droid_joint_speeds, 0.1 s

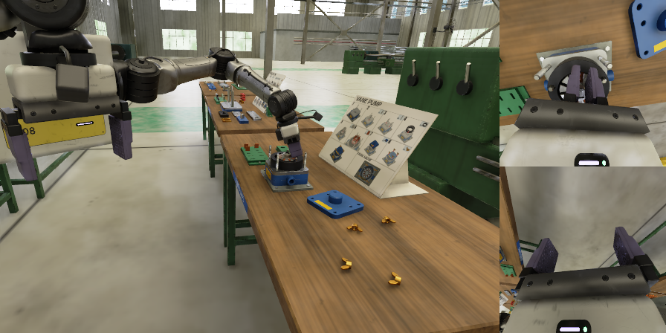R joints 105 26 -88 94 -76 98 -110, 519 -77 1131, 0 0 -100, 0 -100 0, 94. L joints 67 109 -85 113 74 -58 50, 311 642 931, 25 22 -94, 62 -78 -1, 13. Torso joints 304. Camera 911 -175 1256, -66 66 -36, 70 72 2

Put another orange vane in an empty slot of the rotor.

[0.00, 0.00, 0.00, 0.00, 0.00, 0.00, 0.00, 0.00, 0.02, 0.06, 0.13, 0.03, 0.10, -0.12, -0.08, 0.86, 0.001]
